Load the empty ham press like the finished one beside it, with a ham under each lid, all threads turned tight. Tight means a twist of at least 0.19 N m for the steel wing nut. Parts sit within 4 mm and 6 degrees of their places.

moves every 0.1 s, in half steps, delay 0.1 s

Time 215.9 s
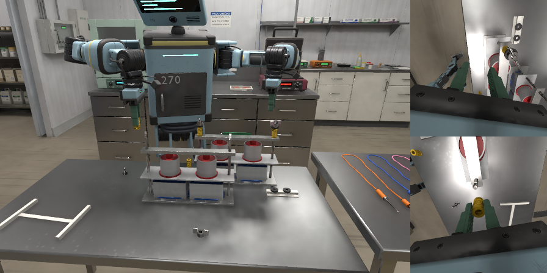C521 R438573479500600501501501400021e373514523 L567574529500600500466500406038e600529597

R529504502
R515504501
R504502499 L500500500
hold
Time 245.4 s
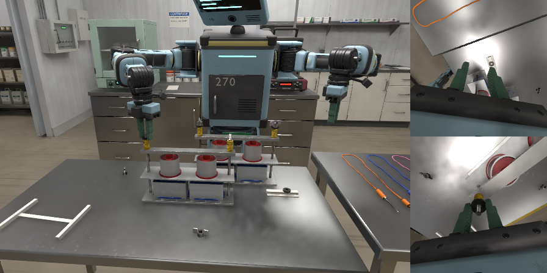C521 R443588479500600500587500450027e408524547 L613574487500600500442500419038e664529543

R500502500500500500515
hold
hold
hold
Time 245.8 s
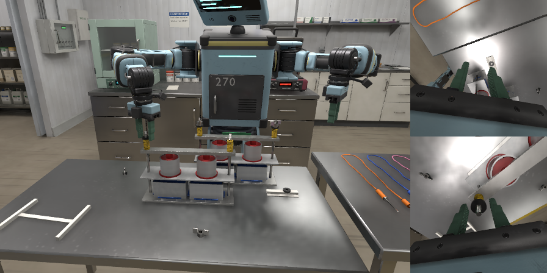C521 R443588479500600500587500450042e408524547 L613574487500600500442500419038e664529543

R500492500
R500470500 L500496500
R500450500 L500494500
R498448500 L498496500
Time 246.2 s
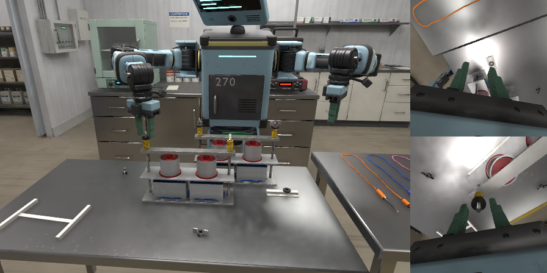C521 R443584479500600500587500450042e408523548 L613573487500600500442500419038e664529543

R496458501e500478502 L496506499500498500500
R490466500 L485526497500494500500
R488472501 L472550496500492500510
R492484500 L458574493500488500500
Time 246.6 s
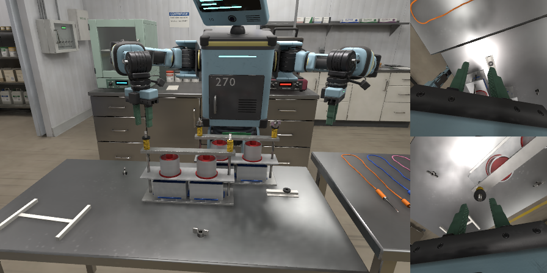C521 R442575479500600500587500450042e408518548 L611577487500600500444500417039e663530542

L447594493500482500500
L443602492500480500500
L445602492500480500500e465538469
L445602492498482500500
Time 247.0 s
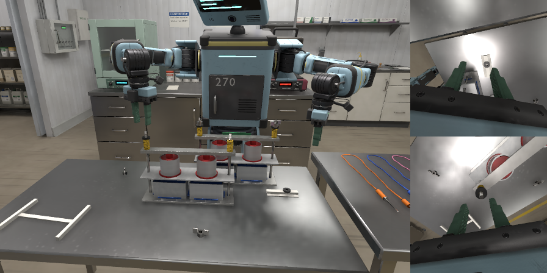C521 R441573479500600500587500450042e407518549 L599597485501600501455501411048e657538536

L443600492498482500500
L443602492500482500500
L445598492500482500500
L452588494498482500500
